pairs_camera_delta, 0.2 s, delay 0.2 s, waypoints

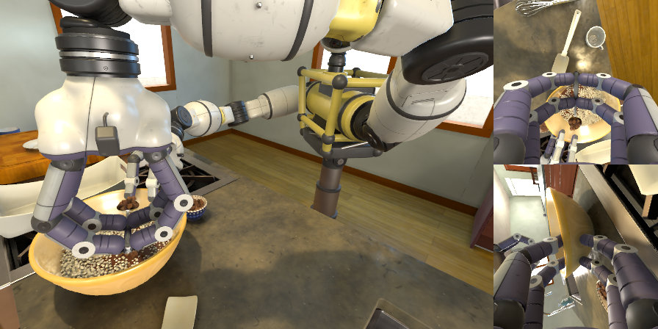R -266 92 646, -4 74 -68, 2 68 74, 26, tips 29 -30 234, 29 21 234, -29 20 234, -29 -25 234. L -182 115 378, -3 94 33, -91 11 -41, 5, tips 29 16 210, 29 -14 211, -29 -12 211, -29 12 210. Camera 466, 3 -90 -43

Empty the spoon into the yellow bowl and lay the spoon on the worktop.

R: position x=+0 y=+0 z=+0 rotation rx=-1.0 ry=+0.3 rz=+0.5 grip=-15 thumb thumb_x=+0 thumb_y=+4 thumb_z=-1 index index_x=+0 index_y=-5 index_z=-2 middle middle_x=+0 middle_y=-5 middle_z=-2 ring ring_x=+0 ring_y=+8 ring_z=-3 | L: position x=-30 y=-4 z=-29 rotation rx=-15.8 ry=+7.1 rz=+2.8 grip=-5 thumb thumb_x=+0 thumb_y=-11 thumb_z=-7 index index_x=+0 index_y=+18 index_z=-10 middle middle_x=+0 middle_y=+16 middle_z=-10 ring ring_x=+0 ring_y=-15 ring_z=-9
